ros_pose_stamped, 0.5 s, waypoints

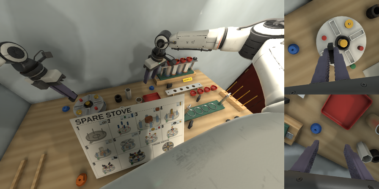R 569 -273 967, 23 8 -97, -33 94 0, 62. L 599 180 978, 7 -20 -98, -46 -88 14, 11. Base. Head -24 49. Camera 141 -32 1368, 60 -27 -75, -41 -91 0
right_pose: {position: {x: 0.5687, y: -0.2733, z: 0.9673}, orientation: {x: -0.167, y: 0.978, z: 0.022, w: 0.122}}
right_gripper: {position: 0.0623}
left_pose: {position: {x: 0.5990, y: 0.1801, z: 0.9783}, orientation: {x: 0.967, y: -0.230, z: 0.058, w: 0.088}}
left_gripper: {position: 0.0108}
base: {forward: 0.0000, left: 0.0000, turn_left: 0.000}
head: {pan: -0.418, tilt: 0.849}

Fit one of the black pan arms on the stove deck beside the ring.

right_pose: {position: {x: 0.5639, y: -0.4006, z: 0.9644}, orientation: {x: -0.078, y: 0.991, z: 0.011, w: 0.110}}
left_pose: {position: {x: 0.6368, y: 0.1315, z: 0.9548}, orientation: {x: 0.989, y: -0.073, z: 0.083, w: 0.101}}
left_gripper: {position: 0.0004}
